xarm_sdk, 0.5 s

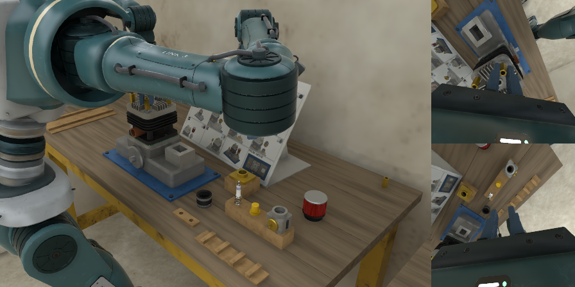R 322 -331 263, 1 0 -100, -60 -80 0, 22. L 311 32 231, -1 0 -100, -71 70 1, 14. Base. Camera -237 -821 619, 61 65 -46, 73 -69 0
right.set_servo_cartesian([322.3, -331.0, 262.7, -179.8, -0.5, -36.8])
right.set_gripper_position(169)
left.set_servo_cartesian([311.5, 31.8, 230.6, 179.7, -0.1, -134.8])
left.set_gripper_position(107)
base.move(0.0, 0.0, 0.0)

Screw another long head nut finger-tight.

left.set_servo_cartesian([312.1, 31.3, 230.7, 179.8, -0.4, -144.1])
left.set_gripper_position(2)
